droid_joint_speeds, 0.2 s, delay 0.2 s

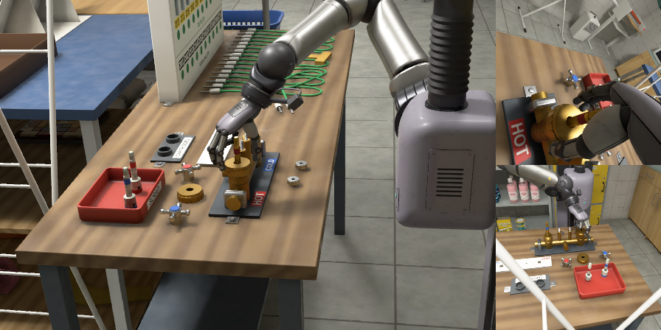R joints 151 52 45 129 -81 -45 39, 423 -72 892, -1 0 -100, 85 52 -1, 58, tips 13 4 105, 20 74 105, 5 74 105, -8 34 53. Torso joints 595. Base. Camera 169 1147 1495, 17 -88 -44, -99 -16 -6

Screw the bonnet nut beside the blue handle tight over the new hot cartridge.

[-0.82, -0.20, 0.66, -0.82, 1.24, -0.90, -2.68, 0.27, 0.000, 0.000, 0.000, 0.000, 0.000, 0.000, 0.000, 0.000, 0.000, 0.000, 0.000, 0.000, 0.000, 0.000, 0.000, 0.00]
